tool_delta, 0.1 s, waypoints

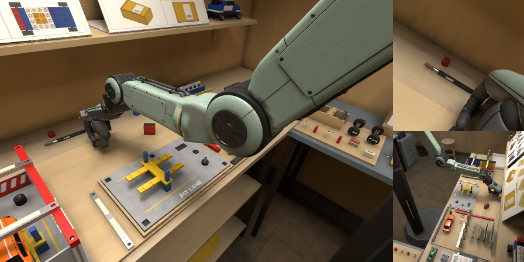R -284 466 558, -10 99 -9, -72 0 70, 6, tips 22 37 129, 24 71 131, 8 53 78, -14 50 69. Base. Camera 1292, 5 57 82, 100 -8 0

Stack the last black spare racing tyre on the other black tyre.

R488480479500501499494t500504499i500496498m500500501r500500501 B500500500
